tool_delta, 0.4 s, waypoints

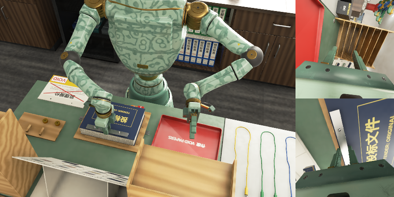R -187 1075 760, -1 100 0, 25 0 97, 22. L 189 1003 689, -10 20 -98, -3 -98 -20, 50. Base. Camera 1147, 0 75 66, 100 0 0

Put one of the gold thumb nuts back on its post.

R501500499499499500518 L500500500 B500500500
